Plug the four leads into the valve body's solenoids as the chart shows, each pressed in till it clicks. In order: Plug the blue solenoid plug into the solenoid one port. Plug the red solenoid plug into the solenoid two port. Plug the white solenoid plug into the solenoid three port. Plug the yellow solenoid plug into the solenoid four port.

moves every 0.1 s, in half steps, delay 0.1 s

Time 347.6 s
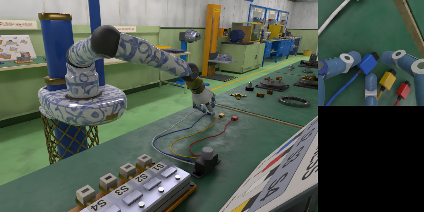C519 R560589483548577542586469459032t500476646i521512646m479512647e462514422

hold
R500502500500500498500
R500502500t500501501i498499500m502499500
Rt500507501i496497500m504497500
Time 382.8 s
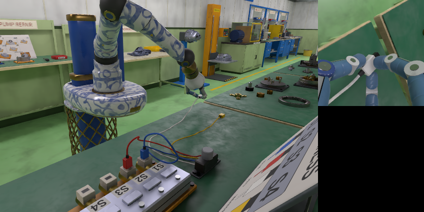C519 R551577504539576551592468478017t500483646i511507644m484511646e463485449

R488492477494492500500i496497498m508492496
R479484454490488499500t500509496i495497498m509492495
R471478436486484501500m508491495
R462472421484480501500i497499499m509490495
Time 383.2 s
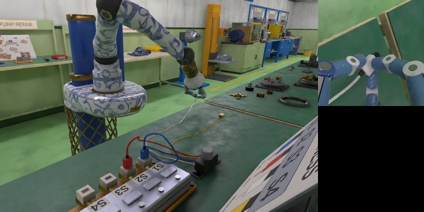C519 R549575499536579550593467485013t500484646i508504642m485511646e459484448

R458470413482476501500t500510495i497498498m511489493
R456472411480474501500t500511494i496498497m512488492
R457474409480474501500t500513494i495497497m514487492
R457474409480474501500t500514493i494497497m515485490
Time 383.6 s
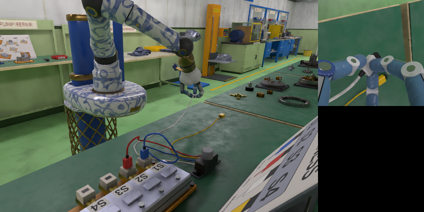C519 R539569480528585544594466505011t500485646i505503641m485511646e448482447

R455476408480474501500t500515492i493496496m518484488
R453478408478474502500i495497497m517483488
R455478410478474502500i496498498
R454480412480476503500t500514493i497498498m515484489
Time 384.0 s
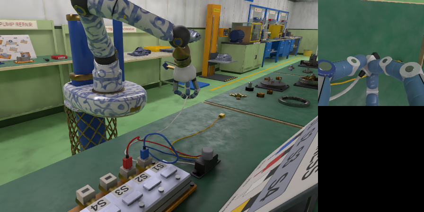C519 R528563458519592534590470530009t500485646i503502640m485511646e438481447

R453482408480474501500e475492506
R449482406478474500500e475494506
R449484406476474500500i498499499e474498504
R449486408478474502500t500513493m514483489
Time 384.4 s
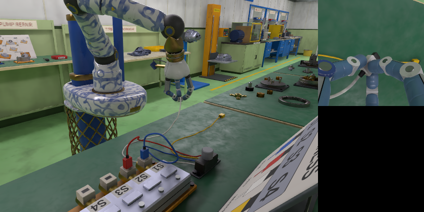C519 R516559438514596523583476551009t500485646i503502640m485511646e432480448

R447486406476472502500
R447488406476472500500
R445490406476474500500
R447494408478474500500
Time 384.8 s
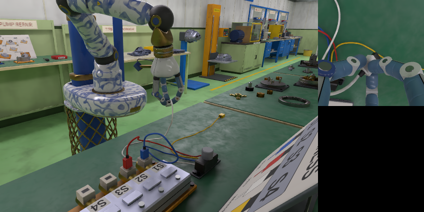C519 R506556420510599511572485568009t500485646i503502640m485511646e428481448

R449494408478474502500
R447496406476474502500
R449498404476472500500t500514493i499500500m514482489
R449498402476472500500
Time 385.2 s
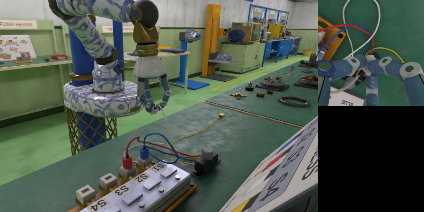C519 R492555397508600495555499583009t500485646i503502640m485510646e421485446

R453500402476474500500
R457502403476476500500e487520491
R461504403478476500500i500501501e491524487
R467506403478476500500e495530484
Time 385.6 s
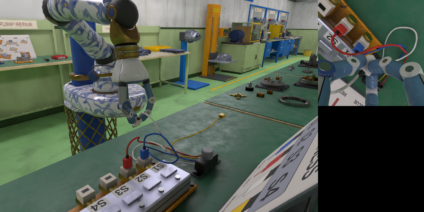C519 R483555378510598483540511591009t500484646i503502640m485510646e418489444

R469508403478478498500
R474512418479482492500i501500501m513482490
R477516436479486486500
R479522458480492478500i501500501
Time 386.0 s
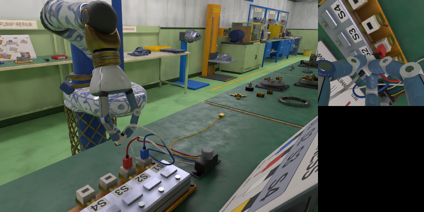C519 R476556358516595472526524594010t500484646i504503641m485510646e417497440

R482528479482498471500t499513493i501501501
R482532493483500465500
R484532499485500465500
R488528501486500467500m512483490e434534523
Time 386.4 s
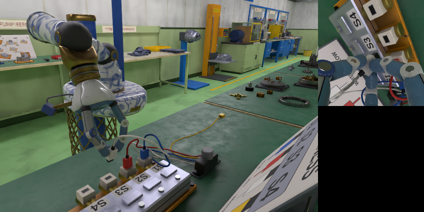C519 R472563352536584459529531591011t500484646i505503642m484510646e400506443

R490526501488500469500e448526522
R490520501492502477500e465516517
R494512500495502486500e479512510
R498506500497500492500t499509496i505502502m509488494e488508505
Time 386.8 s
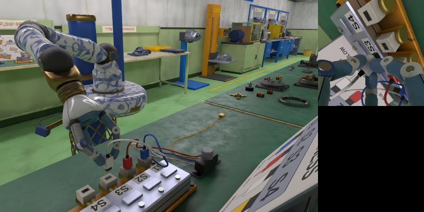C519 R470567352550573454534532588011t500484646i505503642m484510646e393509446

Rt499509496
Rt500510495i498499498m510488493
Rt500507497i500500499m507492496
hold
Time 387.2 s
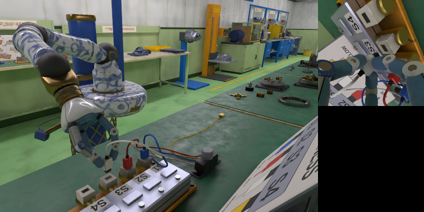C519 R469568352552571453535532588012t500484646i507504642m484510646e391510447

Rt500508496m508491495
R500502500498500498500
R498506502494498494500i499500500m508490495
R498510504490498493500t500508496e485506509
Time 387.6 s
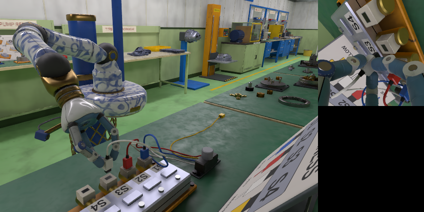C519 R470568352553570452536533588013t500484646i508505642m485511646e391511447

R496512504490498493500i499499500e487502509
R498514504494498496500e492504505
R498512502
R500512500m508489495
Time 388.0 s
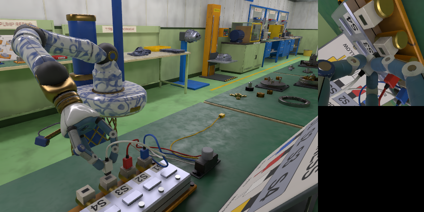C519 R469571352557565449536536586012t500484646i507504642m485511646e388512449

R502514500
R502514500
R502512500
R502510500t500509496m509490494
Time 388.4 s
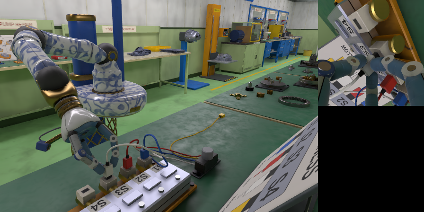C519 R469573352557565449536536586012t500484646i507504642m484510646e388513448

Rt500511495i497499498m511489493
Rt500513494i495497497m513487492
R502504500500500500500t499514493i493496496m515486490
Rt499516492i494496496m517485489
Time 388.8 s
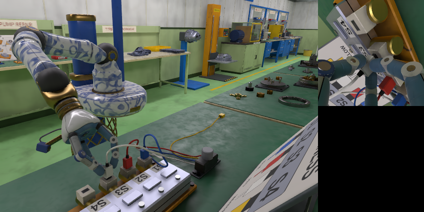C519 R469574352557565449536537586011t500484646i505503641m484510646e388514448

R502504498t499517491i492496495m519484487
R502506498t499522488i488493491m524481482
R504510498t499523487i487493491m525480481
R504514496t499523487
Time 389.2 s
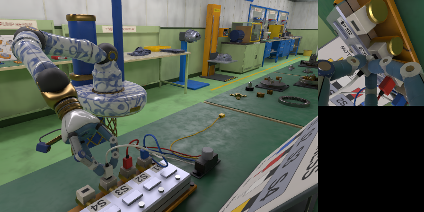C519 R469574352557564449536537586009t500484646i502501639m484509646e388514448

R506520496t499523487i491494494
R506522496t499523486i493495495m526481480
Rt499524486i494496497m527482480
R504514500t500523487i491495494m529486481
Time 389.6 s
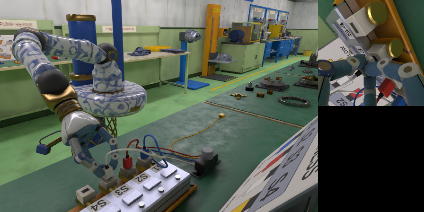C519 R469575352557564448536537586008t500484646i500499637m483508645e388515448

R502506502
R502504500
hold
R504504500m526483481
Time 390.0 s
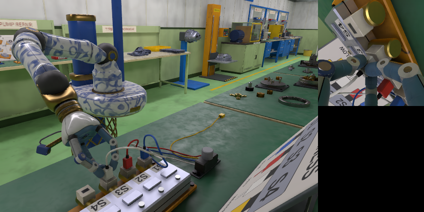C519 R469576352557564449536537586007t500484646i500500637m484510646e388515448

hold
hold
Rt500511494i496497497m514490492
Rt500500501i499500500m501500500
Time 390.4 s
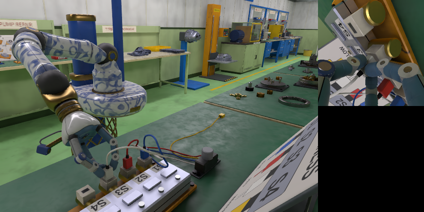C519 R469575352557564449536537586007t500484646i499500636m485510646e388514448

Rt500499500i501501500m499500500
Rt500499500i502501501m499501500
Rt500499499i503502501m499501499
Rt500498499i503502501m498501499
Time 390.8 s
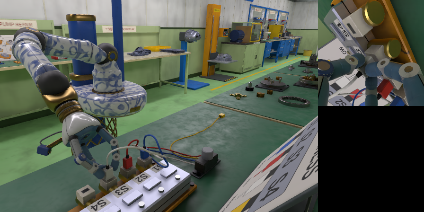C519 R469576352557564449536537586010t500482647i500500636m482511646e388515448

Rt500495500i512507505m495502500
Rt500494500i515508507m496502501
Ri514508507m498500501
Ri511506506
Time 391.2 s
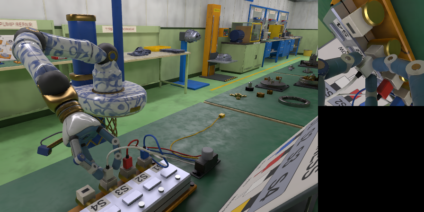C519 R469576352557564449536537586024t500476646i510506641m479513646e388515448

Rt500500501i512507506
R500502498i514508506
R498500500i515509507
R496496504i517509507
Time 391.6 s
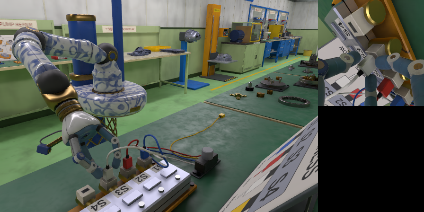C519 R469575352557564449536537586027t500475647i513508643m479512646e388514448

R487490511i517509506
R476476520i505502501
R467466534502502500500i495497498
R467462546504502500500i493496498
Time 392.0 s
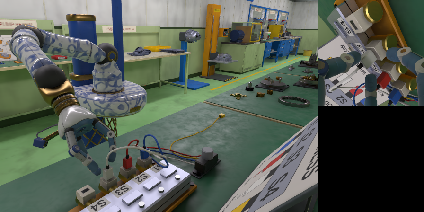C519 R464571357556565449536536586037t500475647i526515648m479512646e384510453

R484464553510506501500
R510472557518510501500
R536480561524514502500
R555486564528516502500
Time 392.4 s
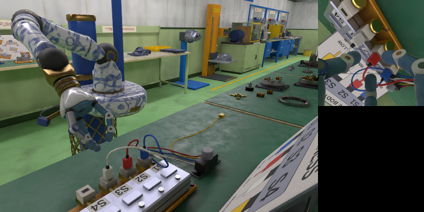C519 R464565368553570451541529586034t500475647i522512647m479512646e383500459

R563490565530518502500
R568492563532520502500
R567494565532520504500e574438501
R566494563532518504500e570450501
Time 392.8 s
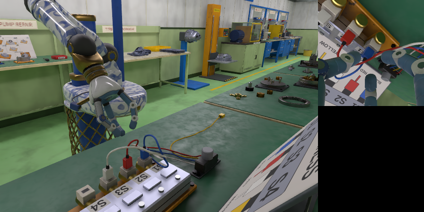C519 R480563383545581462556509583033t500475647i522512647m479512646e400479460

R566496563532518504500e564462499
R566496563530518504500
R566498563530520502500
R566500563532520502500
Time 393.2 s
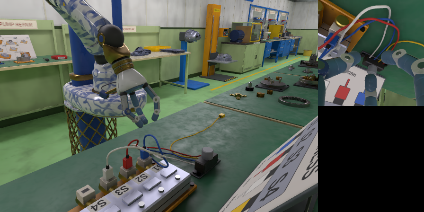C519 R493562396539588473566494575033t500475647i522512647m479512646e411473460

R564502563532518504500
R566504563530518504500
R566504561530520502500
R564506561530520502500
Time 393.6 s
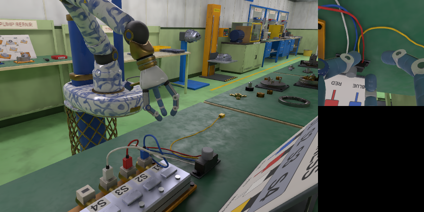C519 R509563412534594490578478559033t500475647i522512647m479512646e425471457

R564508563530520502500e551508484
R566508563530518502500e551510484
R566510563530518502500
R564512561530520502500
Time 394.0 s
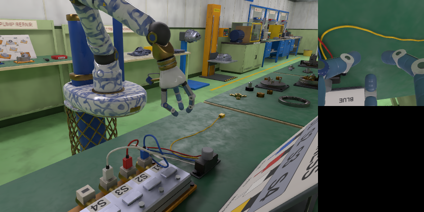C519 R523565426532595506586469541033t500475647i522512647m479512646e436474454

R564514563532520502500
R566516563530520502500
R566516561530520502500
R564518561530520502500
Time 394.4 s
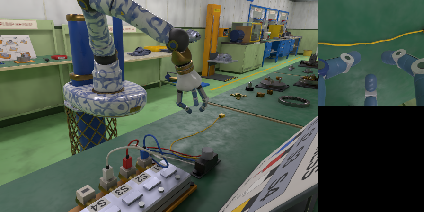C519 R538569440532592522591464519033t500475647i522512647m479512646e447479449

R564520563530520502500e549530486
R564520563528520502500e549530490
R564522563528520500500e545534487
R564524561530520500500
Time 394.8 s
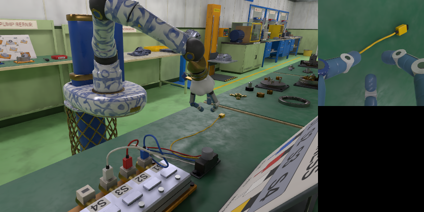C519 R550573452534587535593464499033t500475647i522512647m479512646e455485447

R560524559528520502500
R554522554526518502500
R541518543520514499500
R528512528512510499500
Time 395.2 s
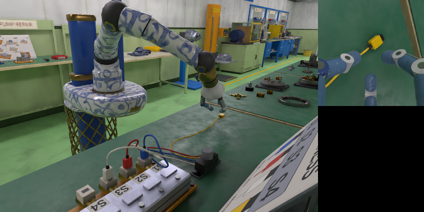C519 R563578465539579547592467479033t500475647i522512647m479512646e465493444

R515506515506506498500
R506502506
hold
hold
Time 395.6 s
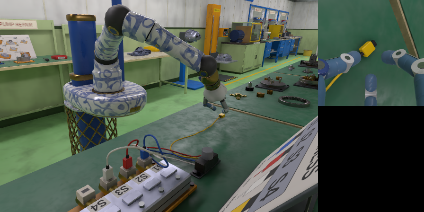C519 R566579468541577549591468474033t500475647i522512647m479512646e468496444

R505512508
R513524519
R516534525
R518536527e520530495
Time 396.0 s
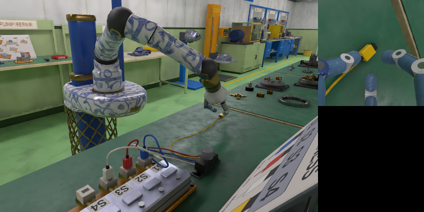C519 R569584471541577549591468474033t500475647i522512647m479512646e471499444

R514532521
R511522515
R505512508
hold
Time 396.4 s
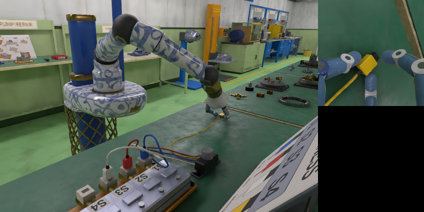C519 R571589475541577549591468475032t500477647i522512647m479512646e473503443

hold
Rt500502500i497498499m502499500
Rt500504500i495497499m504498500
Rt500504500m504498500
R500502500t500504500i496498500m504498500
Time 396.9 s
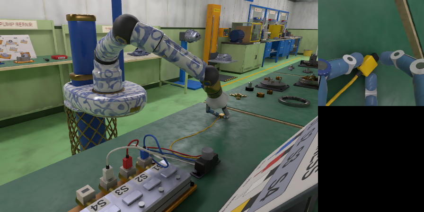C519 R571589475541577549591468474025t500481646i518510646m482511646e474503443

Rt500504500i496498500m504498500
Rt500499500m499500500
Rt500501499i498499499m503497498
R500500500502500500500t500504498i495497497m507494496
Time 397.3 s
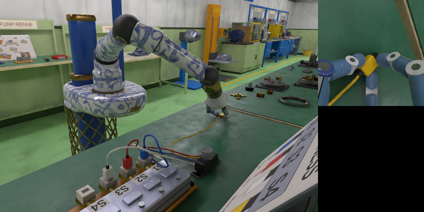C519 R571589475541577549591468474021t500482646i515508646m483511647e474503443

Rt500508496i492495495m511492494
Rt500508497m510493495
R500498500t500505498i499500499m505495497
R500490500t500502499i504503502m501495499
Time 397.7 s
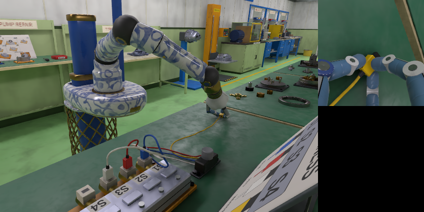C519 R571589475541576550591468474013t500483646i508504642m486511645e474504443

R498478498t500503499i503502502m501494499
R491460487t500503499i503502502m501494499
R484448479
R482452479
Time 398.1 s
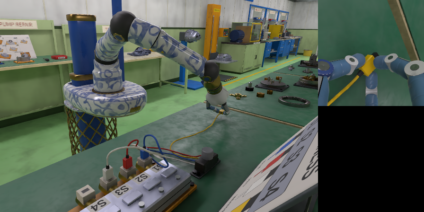C519 R570583473541576550591468474017t500482646i511507644m484510646e472501443

R485464483m503496498
R491480489
hold
hold
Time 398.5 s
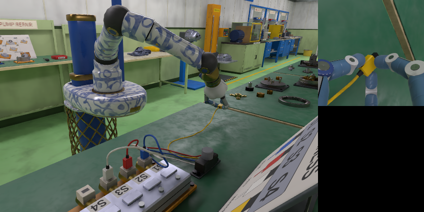C519 R567576470541576550591468474018t500482646i512507644m484510646e467497443

hold
hold
R495496492498496500500t500505498i499499499m504495497
R485492481494494500500t500508496i495497497m509492495
R473484464490488499500t500510496i492495496m511491494
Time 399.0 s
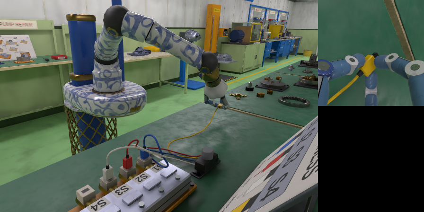C519 R566576468540577549592467477016t500483646i510506643m484510646e466496443

R458478447486482501500t500510496
R449474434484478501500t500511495i495497497m511489493
R443470426482476501500t500512494i495497497m514487491e470478502
R440472421480474503500t500514493i494497496m515485490
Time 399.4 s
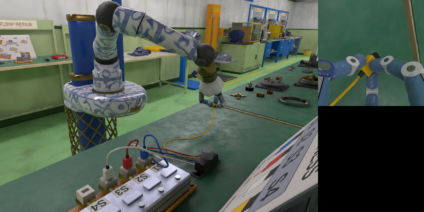C519 R555570455533583545594466495010t500484646i505503640m485511646e459493443

R438472419478472502500t500515492i494497496m517484488
R436474419478472502500t500516491i493496496m519483487
R434474419478472502500t500518490i492496495m520482485
R434476421478472502500i494496496m520481485
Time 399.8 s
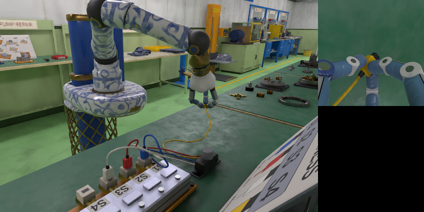C519 R542565439524589538593468516009t500484645i503502639m486511646e454490443

R434478423478472502500t500517491m519481486e475484506
R434480423480472503500i495497497e475484508
R432480423478472502500
R429482425478472502500
